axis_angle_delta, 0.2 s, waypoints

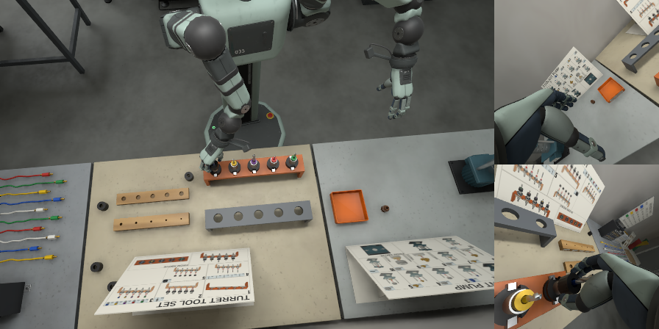R 429 -203 149, 0 0 -100, 47 -88 0, 37, tips 12 14 104, 20 64 105, 5 65 106, -8 34 55. L 429 346 354, 0 0 -100, -100 0 0, 81, tips 13 10 103, 18 -89 104, 3 -89 105, -11 -90 102. Base. Camera 785 -162 1087, -33 7 -94, 23 97 0

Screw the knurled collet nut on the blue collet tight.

right position: 0.1 -0.1 0.0; rotation: 0.00 0.01 1.00 26.6; gripper: 3.8; thumb: 0.0 0.0 0.0; index: 0.0 0.0 0.0; middle: 0.0 0.0 0.0; ring: 0.0 0.0 0.0
left position: 0.0 0.0 0.0; rotation: 0.51 -0.86 0.08 0.1
base: 0.0 0.1 0.0
